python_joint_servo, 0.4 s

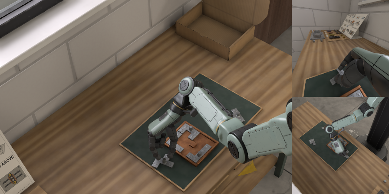R joints 20 25 58 45 -97 -61, 561 -3 55, -40 31 -86, 62 79 0, 10, tips 20 36 149, 21 77 150, 8 53 89, -14 48 80. Torso joints 794. Base. Camera -140 700 1479, 49 -45 -74, -71 -70 -5
arm.servo_j([0.342, 0.441, 1.021, 0.781, -1.691, -1.059])
arm.gripper.move(0.010)
arm.move_thumb(0.020, 0.036, 0.149)
arm.move_index(0.021, 0.077, 0.150)
arm.move_middle(0.008, 0.053, 0.089)
arm.move_ring(-0.014, 0.048, 0.080)
torso.move(0.794)
base.move(0.000, 0.000, 0.000)

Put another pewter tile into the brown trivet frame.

arm.servo_j([0.345, 0.465, 0.917, 0.785, -1.643, -1.114])
arm.move_index(0.020, 0.077, 0.150)
arm.move_middle(0.008, 0.053, 0.090)
